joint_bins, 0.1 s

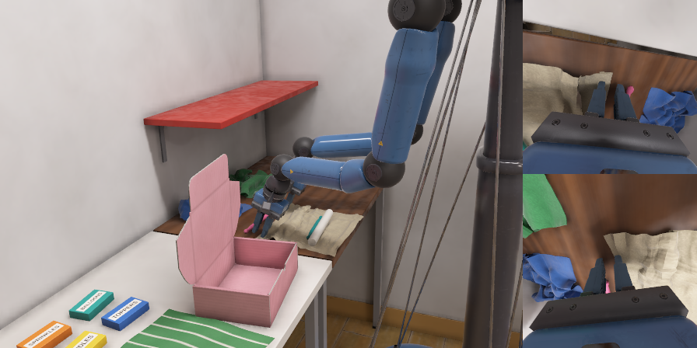R joints -16 6 80 -6 -65 -72, 538 -105 20, 37 1 -93, -93 0 -37, 19. L joints -17 4 83 -7 -66 -71, 523 103 20, 37 0 -93, 93 0 37, 20. Torso joints 776. Base. Camera -91 1332 642, 42 -86 -31, -90 -42 -5

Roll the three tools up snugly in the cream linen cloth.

129 129 126 128 128 127 54 128 130 126 128 128 128 53 128 128 128 128
